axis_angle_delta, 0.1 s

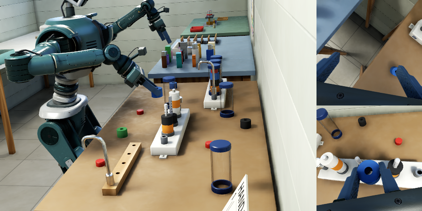R 447 -323 183, 69 21 -69, 28 -96 -1, 37. L 345 503 234, 37 18 -91, 44 -90 0, 110. Base. Camera 753 -1750 588, -20 93 -30, 98 18 -8

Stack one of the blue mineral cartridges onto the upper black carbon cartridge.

right position: 0.3 -0.9 0.0; rotation: -0.10 0.17 -0.98 0.9; gripper: 3.1
left position: 0.0 0.0 0.0
